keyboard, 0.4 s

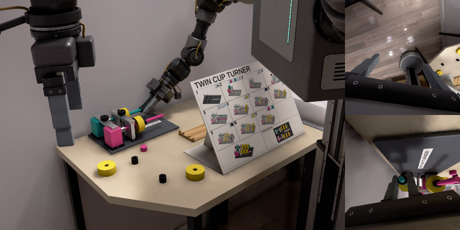R -136 609 1389, -68 63 -37, 60 21 -77, 21. L -155 228 499, 0 100 0, -12 0 99, 110. Camera 668, -2 42 91, 100 4 0

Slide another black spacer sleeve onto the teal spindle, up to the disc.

R> a42 r1 s32 x21
